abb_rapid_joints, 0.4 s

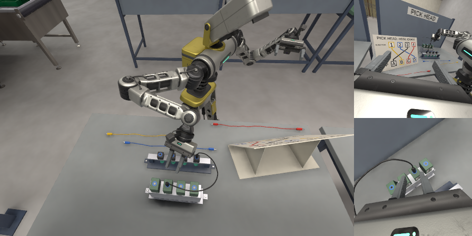R joints 71 124 -71 133 -126 88 96, 218 -595 231, 11 -71 -69, -99 -13 -2, 35. L joints 18 39 23 117 -57 86 -37, 366 222 336, 20 -98 -7, -98 -20 -1, 110. Torso joints 466. Base. Camera 387 -743 842, -39 45 -80, 79 61 -5
T_ROB_R: MoveAbsJ [71.3,123.9,-70.7,133.0,-126.1,88.4,96.1], vmax, fine, tool0;
T_ROB_R: g_MoveTo 34.6;
T_ROB_L: MoveAbsJ [18.2,38.9,22.9,116.7,-57.5,85.6,-37.0], vmax, fine, tool0;
T_ROB_L: g_MoveTo 110.0;
Set_torso [465.9];
Set_base [0.0,0.0,0.0];

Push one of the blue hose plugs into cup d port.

T_ROB_R: MoveAbsJ [71.3,124.0,-70.8,133.0,-126.1,88.2,96.1], vmax, fine, tool0;
T_ROB_L: MoveAbsJ [18.1,38.9,23.0,116.8,-57.5,85.6,-36.9], vmax, fine, tool0;
Set_base [-1.5,0.0,-1.5];
